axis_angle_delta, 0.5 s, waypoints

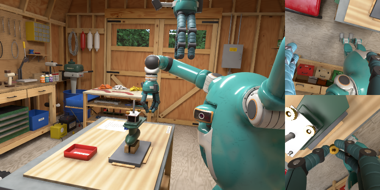R 374 -144 238, 0 0 -100, -80 -60 0, 8, tips 0 -13 146, 12 11 146, -12 13 147. L 305 316 505, 0 0 -100, 0 -100 0, 126, tips 0 75 145, 12 -74 147, -12 -74 147. Base. Camera 384 862 485, 3 -98 -17, -100 -4 5

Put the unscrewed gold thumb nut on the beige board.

right position: -5.7 -8.2 -9.0; rotation: 0.01 0.00 -1.00 30.8; gripper: 0.0; thumb: 0.0 0.9 -0.4; index: 0.0 -0.5 -0.2; middle: 0.0 -0.8 -0.3
left position: 0.0 -0.1 0.0; rotation: 0.44 0.74 -0.51 0.1
